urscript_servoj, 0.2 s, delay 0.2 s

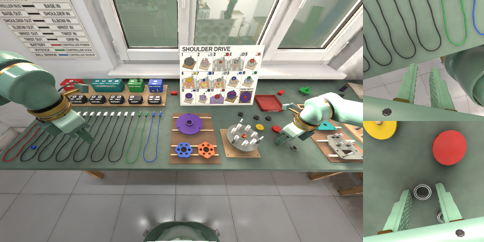R joints 114 72 -123 97 -112 77 -24, 485 -451 14, -1 0 -100, 45 -89 -1, 37. L joints 107 73 -86 130 -125 115 -11, 416 304 158, 0 0 -100, -52 -85 0, 20. Torso joints 188. Base. Head 0 51. Camera 212 0 494, 63 0 -78, 0 -100 0
servoj([1.9824, 1.2569, -2.1412, 1.6878, -1.9525, 1.3425, -0.4221]) # right
rq_move(168) # right
servoj([1.8595, 1.2676, -1.5057, 2.2754, -2.1800, 1.9985, -0.2001]) # left
rq_move(209) # left
set_torso([0.188])
set_base([0.000, 0.000, 0.0000])
set_head([-0.0002, 0.8907])

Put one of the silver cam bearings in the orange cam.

servoj([1.9908, 1.2611, -2.1401, 1.6928, -1.9554, 1.3543, -0.4263]) # right
rq_move(254) # right
